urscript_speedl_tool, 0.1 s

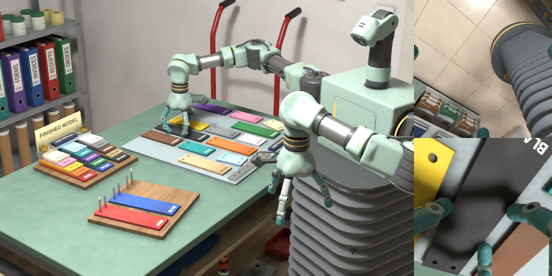R -111 975 2125, -3 100 -4, -57 -5 -82, 63, tips 0 -45 146, 30 20 145, -31 20 145. L 194 790 1302, 0 100 0, -53 0 85, 142, tips 0 82 147, 71 -41 147, -71 -41 147. Base. Camera 1840, -1 43 90, 100 1 0

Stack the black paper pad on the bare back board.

speedl(in_tool([0.001, -0.001, -0.012, 0.00, 0.00, 0.00]), a=5) # right
rq_move(169) # right
set_thumb([0.000, 0.000, 0.000]) # right
set_index([0.011, 0.001, 0.005]) # right
set_middle([0.000, 0.000, 0.000]) # right
speedl(in_tool([0.000, 0.000, 0.000, 0.00, 0.00, 0.00]), a=5) # left
rq_move(0) # left
set_thumb([0.000, 0.000, 0.000]) # left
set_index([0.000, 0.000, 0.000]) # left
set_middle([0.000, 0.000, 0.000]) # left
set_base([0.000, 0.000, 0.00])
